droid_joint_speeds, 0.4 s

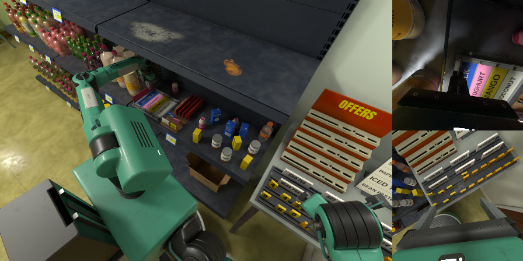R joints 128 85 -76 132 -73 113 -120, 357 -409 372, 41 -9 -91, -21 -98 0, 110. L joints 84 78 -91 74 91 -85 5, 526 685 46, -5 -1 -100, 16 -99 1, 3. Torso joints 445. Base. Camera 39 -248 916, 43 41 -81, 71 -70 2

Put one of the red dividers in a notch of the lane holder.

[0.00, 0.00, 0.00, 0.00, 0.00, 0.00, 0.00, 0.00, -0.03, 0.01, 0.00, 0.02, -0.01, 0.08, 0.02, 1.00, 0.000, 0.000, 0.000, 0.000]
